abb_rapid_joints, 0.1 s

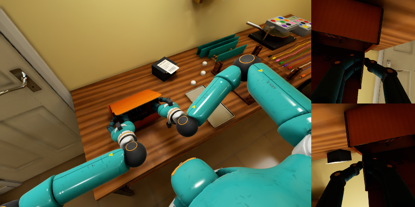R joints 85 47 -91 130 11 -99 29, 495 -111 108, 90 -8 -43, 14 98 12, 0, tips 0 -6 145, 12 7 146, -12 9 146. L joints 71 47 -76 129 6 -93 12, 506 92 109, 90 -2 -45, -3 99 -12, 0, tips 0 7 145, 12 -6 146, -12 -7 146. Torso joints 479. Base. Camera 164 101 631, 49 -30 -82, -54 -84 -1
T_ROB_R: MoveAbsJ [84.5,47.4,-91.3,130.2,11.2,-98.9,29.4], vmax, fine, tool0;
T_ROB_R: g_MoveTo 0.0;
T_ROB_R: Set_thumb [0.0,-5.8,145.0];
T_ROB_R: Set_index [11.5,7.4,146.0];
T_ROB_R: Set_middle [-11.5,8.6,145.8];
T_ROB_L: MoveAbsJ [71.2,47.2,-75.8,128.8,5.9,-92.7,11.9], vmax, fine, tool0;
T_ROB_L: g_MoveTo 0.0;
T_ROB_L: Set_thumb [0.0,7.2,144.6];
T_ROB_L: Set_index [11.5,-6.1,145.8];
T_ROB_L: Set_middle [-11.5,-7.3,146.1];
Set_torso [479.1];
Set_base [0.0,0.0,0.0];

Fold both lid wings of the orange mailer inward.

T_ROB_R: MoveAbsJ [83.5,46.3,-93.6,129.5,6.7,-100.3,29.9], vmax, fine, tool0;
T_ROB_R: g_MoveTo 0.6;
T_ROB_R: Set_thumb [0.0,17.2,131.1];
T_ROB_R: Set_index [11.5,-10.9,136.7];
T_ROB_R: Set_middle [-11.5,-10.5,136.1];
T_ROB_L: MoveAbsJ [70.1,46.7,-77.7,128.9,0.9,-93.4,12.8], vmax, fine, tool0;
T_ROB_L: Set_thumb [0.0,-14.5,130.7];
T_ROB_L: Set_index [11.5,10.7,136.7];
T_ROB_L: Set_middle [-11.5,11.2,136.9];
